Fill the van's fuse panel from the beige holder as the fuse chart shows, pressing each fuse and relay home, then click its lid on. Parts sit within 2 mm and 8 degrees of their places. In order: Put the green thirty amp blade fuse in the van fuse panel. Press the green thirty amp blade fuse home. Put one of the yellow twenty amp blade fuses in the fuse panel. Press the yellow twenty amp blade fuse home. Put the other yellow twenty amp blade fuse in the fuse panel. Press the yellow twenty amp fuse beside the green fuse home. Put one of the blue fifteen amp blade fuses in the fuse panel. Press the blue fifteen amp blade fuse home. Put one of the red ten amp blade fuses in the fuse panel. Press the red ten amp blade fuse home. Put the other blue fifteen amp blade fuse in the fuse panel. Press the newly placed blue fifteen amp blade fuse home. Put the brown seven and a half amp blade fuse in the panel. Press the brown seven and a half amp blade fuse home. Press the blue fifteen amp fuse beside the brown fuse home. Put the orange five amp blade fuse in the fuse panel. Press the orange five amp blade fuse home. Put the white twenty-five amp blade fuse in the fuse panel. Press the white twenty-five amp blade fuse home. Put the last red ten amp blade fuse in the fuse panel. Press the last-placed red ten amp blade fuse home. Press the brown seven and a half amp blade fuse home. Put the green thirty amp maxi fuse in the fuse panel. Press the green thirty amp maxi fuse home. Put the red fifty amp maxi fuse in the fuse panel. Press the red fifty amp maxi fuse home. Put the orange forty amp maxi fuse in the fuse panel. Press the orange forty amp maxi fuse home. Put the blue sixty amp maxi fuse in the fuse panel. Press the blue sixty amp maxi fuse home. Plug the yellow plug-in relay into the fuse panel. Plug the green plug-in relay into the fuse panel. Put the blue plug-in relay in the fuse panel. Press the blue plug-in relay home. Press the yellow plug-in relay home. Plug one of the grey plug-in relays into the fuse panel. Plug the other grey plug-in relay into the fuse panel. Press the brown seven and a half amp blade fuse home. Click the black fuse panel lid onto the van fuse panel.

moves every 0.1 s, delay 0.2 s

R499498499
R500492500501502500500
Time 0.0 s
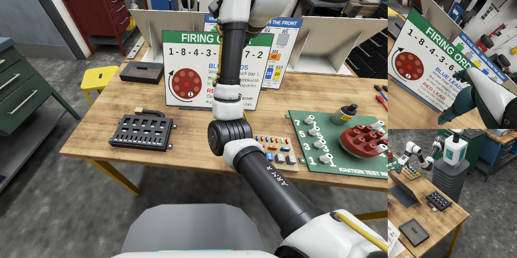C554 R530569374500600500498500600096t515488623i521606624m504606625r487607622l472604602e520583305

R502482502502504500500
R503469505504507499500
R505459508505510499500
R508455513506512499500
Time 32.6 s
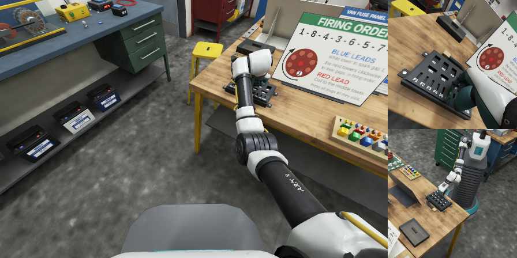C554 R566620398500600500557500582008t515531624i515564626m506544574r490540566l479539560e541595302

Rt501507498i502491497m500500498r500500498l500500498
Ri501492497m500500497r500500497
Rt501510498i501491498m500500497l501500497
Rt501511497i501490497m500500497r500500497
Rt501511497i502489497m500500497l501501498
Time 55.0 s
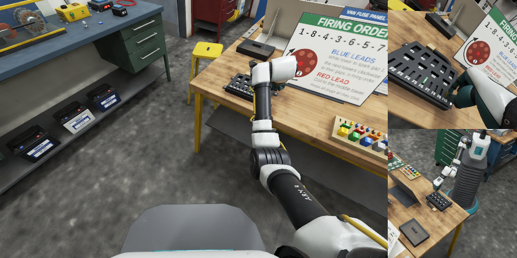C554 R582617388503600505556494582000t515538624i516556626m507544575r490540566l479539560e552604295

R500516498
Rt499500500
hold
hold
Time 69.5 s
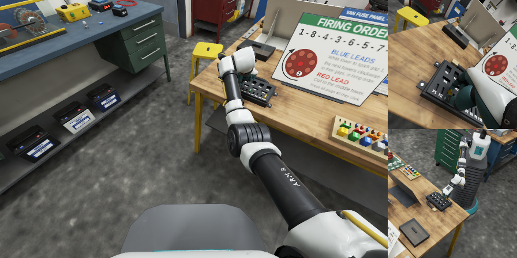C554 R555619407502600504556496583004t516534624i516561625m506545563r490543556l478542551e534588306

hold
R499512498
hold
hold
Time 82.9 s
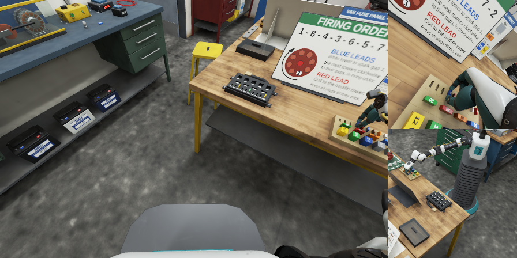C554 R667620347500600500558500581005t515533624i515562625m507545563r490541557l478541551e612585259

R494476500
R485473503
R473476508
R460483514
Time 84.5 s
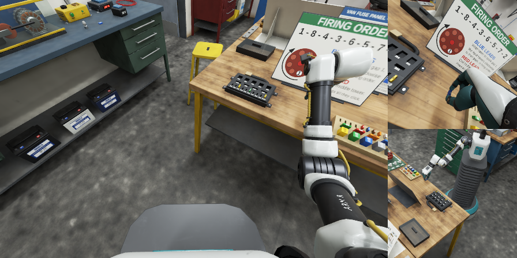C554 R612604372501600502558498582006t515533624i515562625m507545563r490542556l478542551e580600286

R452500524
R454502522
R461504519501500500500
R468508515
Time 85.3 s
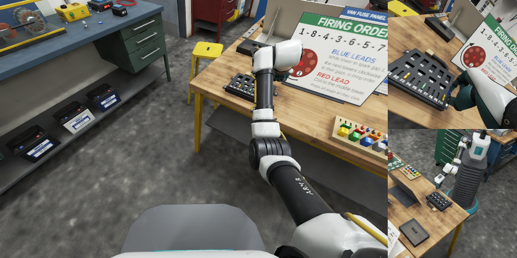C554 R579607389502600502557497582006t515533624i515562625m507545563r490542556l478542551e550598299

hold
hold
R499505499501499500500t501515495i502485495r500501500
R499512500t502522492i504478492
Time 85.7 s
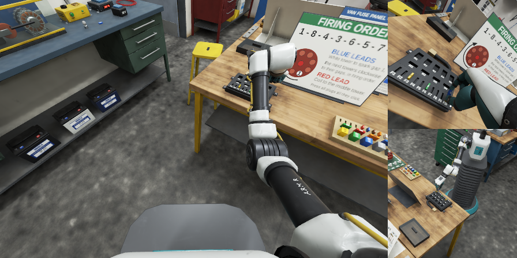C554 R578610390502600502557497582006t515533624i515562625m507545563r490542556l478542551e549599299

R499515500t502523491i504477491
R499512500
R499510499
R499506499
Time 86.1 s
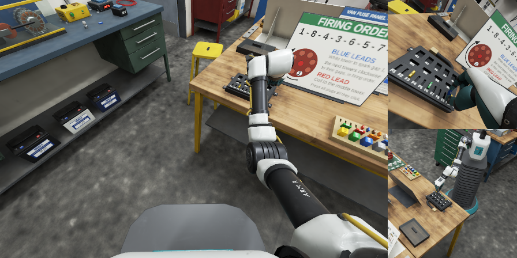C554 R578615390502600503556497583005t515533624i515561625m507545563r490543556l478542551e549601297

R499502499
hold
hold
hold
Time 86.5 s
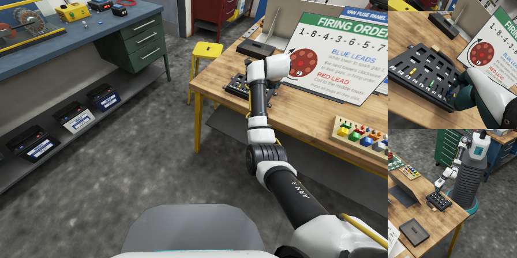C554 R578617390502600503556497583005t515534624i515561625m507545563r490543556l478542551e549602296

R499499498t503528488i505472487
R500500498t504529488i506471487
R500501499
R499501500t504529487i505471486
hold
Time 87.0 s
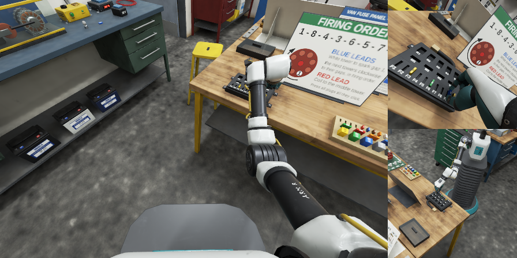C554 R578618390502600503556497583005t515533624i515561625m507545563r490543556l478542551e549602296

R499499499
hold
hold
hold
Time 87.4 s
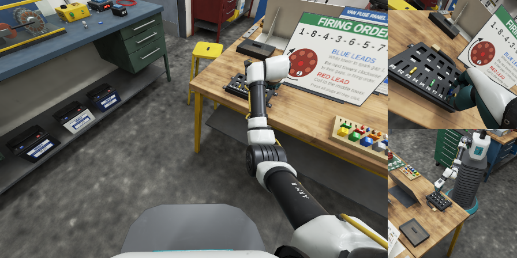C554 R578619390502600503556497583004t515534624i516561625m507545563r490543556l478542551e549603296

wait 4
R500495499
R500493499
hold
R499497500
R499499500
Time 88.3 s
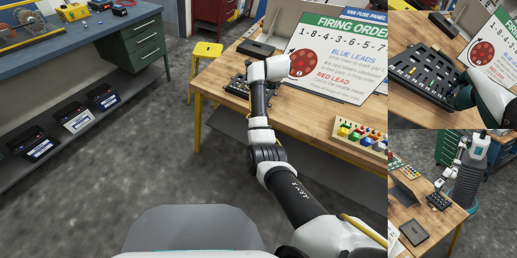C554 R578618390502600503556497583004t515534624i516561625m507545563r490543556l478542551e549602296

R499500499
R499501499
R499501499
R499500500
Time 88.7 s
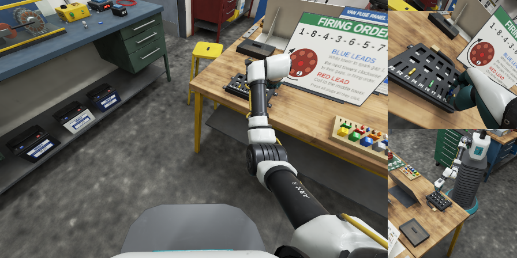C554 R578618390502600503556497583004t515534624i516561625m507545563r490543556l478542551e549602296

hold
hold
hold
R499496499
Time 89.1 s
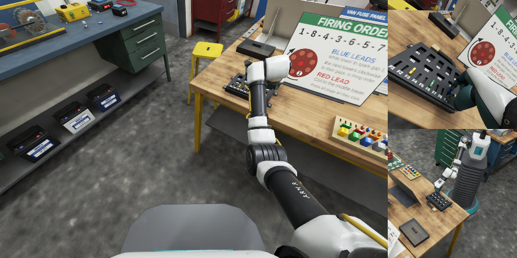C554 R578619390502600503556497583004t515534624i516561625m507545563r490543556l478542551e549602296

R499494498
R499493497
R498496496
R498499497
R498501498
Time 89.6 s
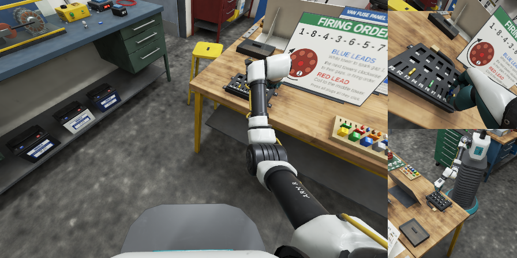C554 R578617390502600503556496583004t515534624i516561625m507545563r490543556l478542551e549602296

R499501499
R499502499
hold
hold
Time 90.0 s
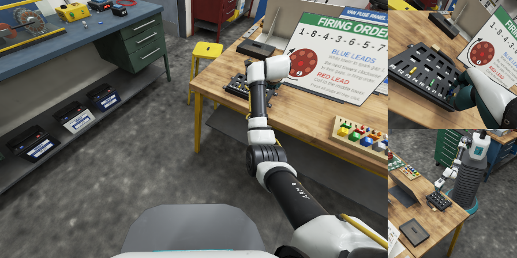C554 R578618390502600503556497583004t515534624i516561625m507545563r490543556l478542551e549603296

hold
R499495500
R499493500
hold
R500496499
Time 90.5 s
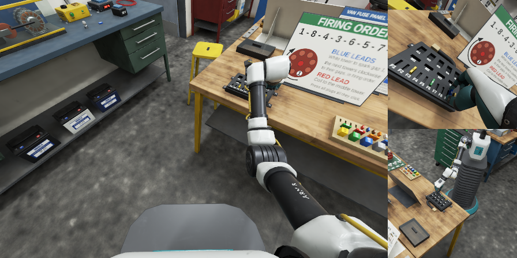C554 R578618390502600503556497583004t515534624i516561625m507545563r490543556l478542551e549603296

R500499499
R500500499
R499502499
R499501499
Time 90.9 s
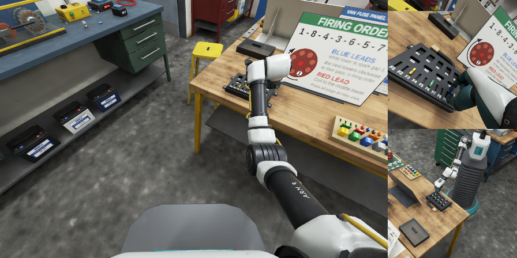C554 R578618390502600503556497583004t515534624i516561625m507545563r490543556l478542551e549602296

hold
R499499499
hold
hold
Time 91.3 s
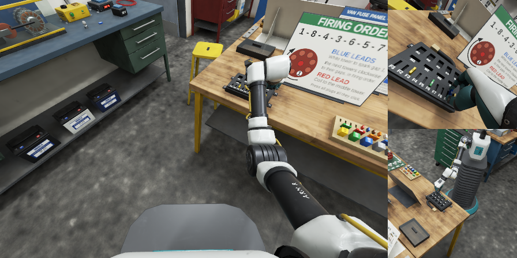C554 R578619390502600503556497583004t515534624i516561625m507545563r490543556l478542551e549602296

R499499499t506536482i507465481
R499500499t506538481i508463479
R498501499t506538480
R498501499
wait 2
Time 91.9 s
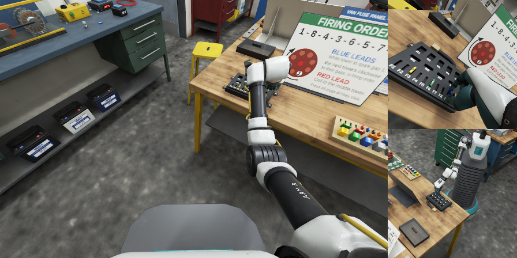C554 R578619390502600503556496583004t516534624i515561625m507545563r490543556l478542551e549603296

hold
hold
R500498499
hold
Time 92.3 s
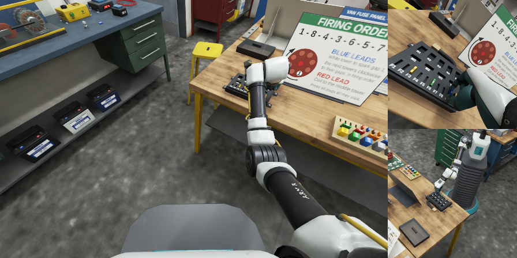C554 R578620390502600503556496583004t516534624i515561625m507545563r490543556l478542551e549603296

hold
hold
R499493499t504535483i507465481
R498489499t503530486i506468484
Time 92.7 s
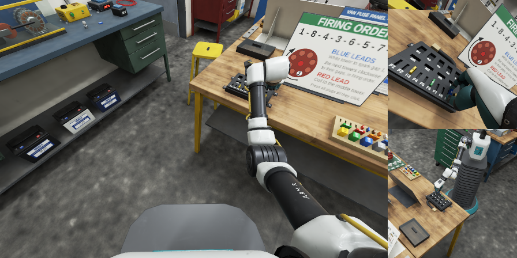C554 R578620390502600503556497583004t516534624i515561625m507545563r490543556l478542551e549603296

R494489502t503527488i506471486
R491493505t502525490i504474488
R489497506t502524491i504475489
R490501505t502523491i504476490
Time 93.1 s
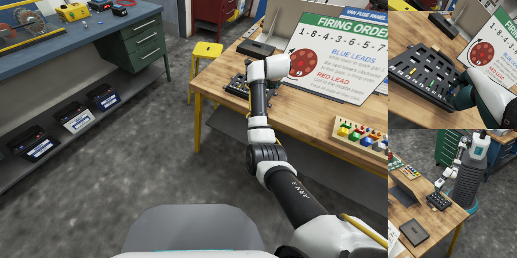C554 R577617391502600503556497583004t516534624i515561625m507545563r490543556l478542551e548601297

R494505502t503522492i501477490
R497506500t505521492
R499504499i504479491
Rt503521492
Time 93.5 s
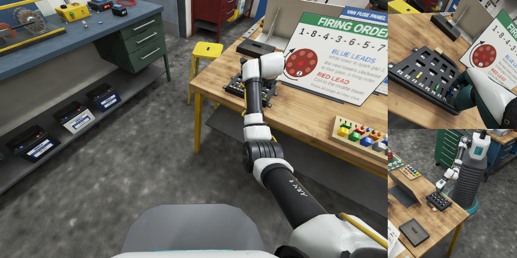C554 R574618393502600503556497583005t515533624i516561625m507545563r490543556l478542551e546601298

hold
Rt502521493i503479492
hold
Ri503480492
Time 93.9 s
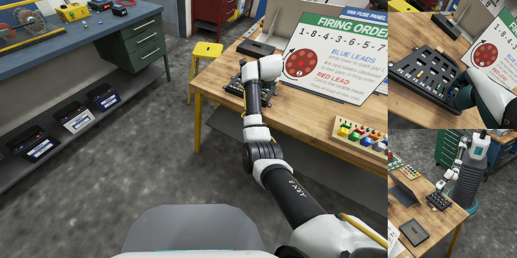C554 R574619393502600503556497583005t516533624i516561625m507545563r490543556l478542551e546601298

R499499499
hold
R499500498
hold
hold
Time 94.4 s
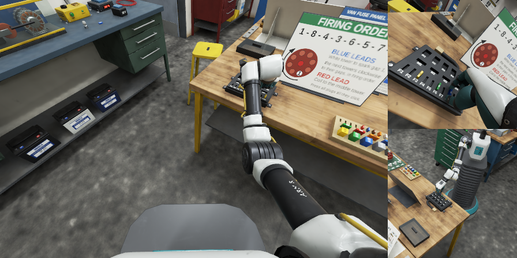C554 R574619393502600503556496583005t516533624i518561625m507545563r490543556l478542551e546601298

R499499499
R499498499
hold
Rt502515495i501484494
Rt501505499i500494499
Rt500499500i500501500
Rt500497500i501503500
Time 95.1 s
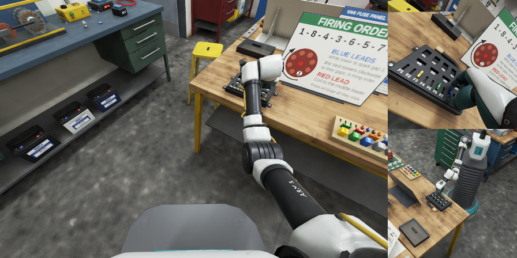C554 R574619393502600503556497583005t516533624i517562625m507545563r490543556l478542551e546601297

Rt500497500
hold
Ri500501500
Rt500498500i500499500
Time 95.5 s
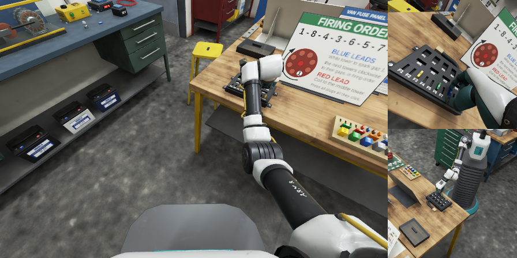C554 R574619393502600503556497583009t516531624i518565626m507545563r490543556l478542551e546601297

hold
Rt500498500
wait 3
Rt500495500i499503500m500499504r500499502l500499501
Rt499494500i498503500m500498507r500498506l501498505
Ri498503500m500498508r500499504l500499503
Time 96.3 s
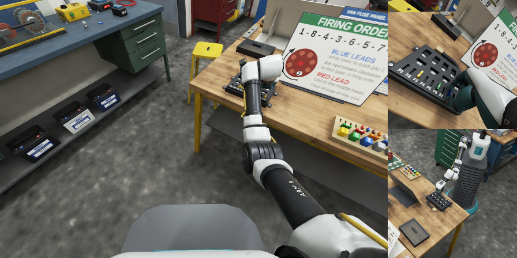C554 R574619393502600503556497583011t516529624i518564626m507545563r490543556l478542551e546601297

Rt499498500i498501500m500500506r500497504l501499505
R499495499t500502500i499501500m500500504r500498504l501499504
R499490499t500502500
R499483499l500500502
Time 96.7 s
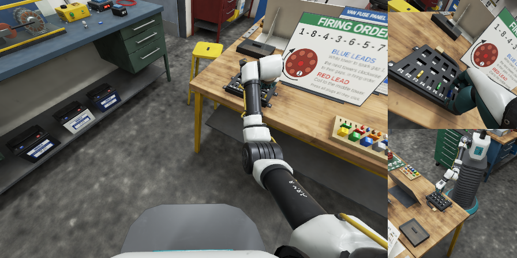C554 R574620393502600503556497583016t515524624i516567626m507543571r490541561l478540555e546601297

R499480499499500500500m500500501r500501501l500500501
R500479500498500501500r500501501
R500482500498500501500r500501501
R499487500498500501500
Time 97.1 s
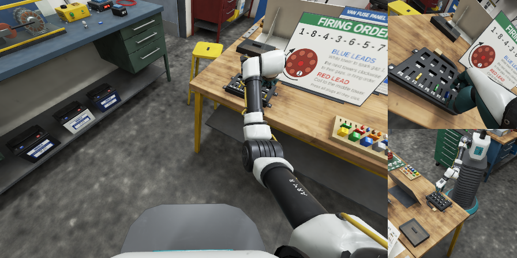C554 R574614393502600502556497583015t516525624i515568626m507543574r490540565l479539559e546598300

R499492499
hold
hold
hold
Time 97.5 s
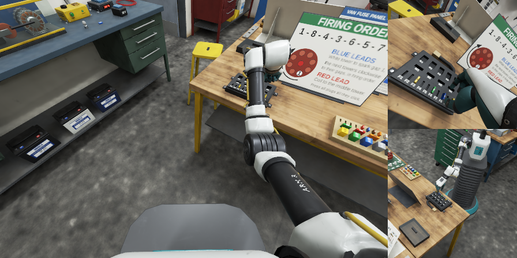C554 R574610393500600500556500583015t516525624i515568626m507543574r490540566l479539559e546595302

R500499498502500502500
R500500498504500505500
R501501498505500507500
R501502498505500507500
R501501498505500507500
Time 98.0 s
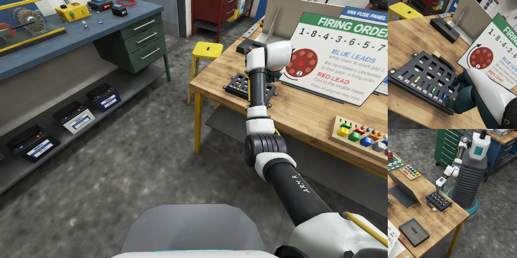C554 R574610393496600503556500583015t516525624i515568626m507543574r490540566l479539559e548597300

R501502497505500507500
R501502497505500507500
R501502498504500507500
R501504498504500506500
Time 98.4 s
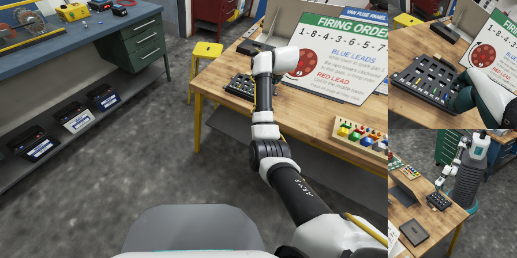C554 R575612392486599510556500583015t516525624i515568626m507543574r490540566l479539559e552601297

R501507498504500505500
R499513498
R499513499
R499512499
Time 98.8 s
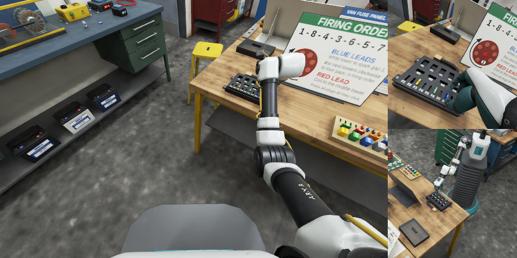C554 R575615392478596515556500583015t516525624i515568626m507543574r490540566l479539559e555604294

R499508499
R499503499
hold
hold
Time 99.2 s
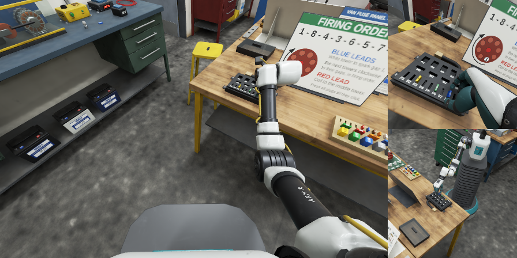C554 R575620392478596515556500583015t516525624i515568626m507543574r490540566l479539559e555605293

R499499499t500505500i500495500
hold
Rt499505500i500494500
Rt499505500i500494500
Ri500494500
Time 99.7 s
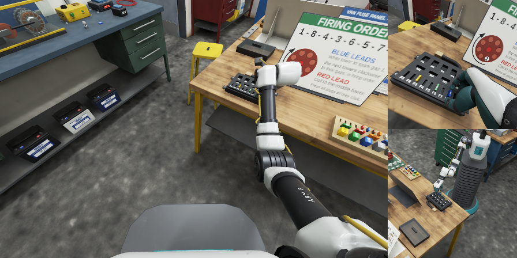C554 R575620392478596515556500583010t516529624i516564626m507543574r490540566l479539559e555605293

Rt499503500i500499500
Rt500505499i501494498
Rt501510497i502489496m500500497r500500497l500500498
Rt501514496i503485495
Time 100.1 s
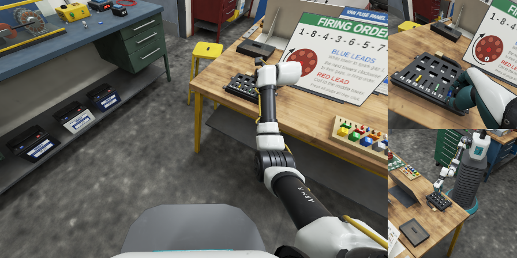C554 R575619393478596515556500583007t515530625i515562626m507543574r490540566l479539559e555605293

Rm500500497r500500497l501500497
Rm500500497r500500497
Rm500500497l501501498
Rm500500497r500500497l500500498
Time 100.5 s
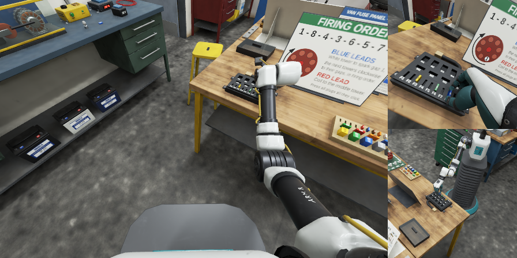C554 R575620392478596515556500583006t516531625i516560626m507543571r490540563l479539557e555605293

hold
Rt501513496m500500497r500500497l500500498
hold
R499497499m500500497l500501498
R499495499i501487495m500501497r499501498l500501498
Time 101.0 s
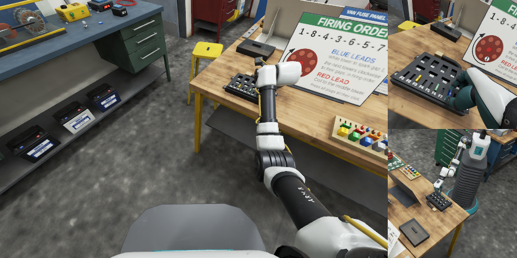C554 R575620392478596515556500583006t516531625i517560626m507544566r491540559l479540554e555605293

R499492499t501511497i501489496
R499490498t500507498i500493498r500501499l500501499
R499488498t500506498i500494498m500500501r500502500
R499487499r500501501l500500501
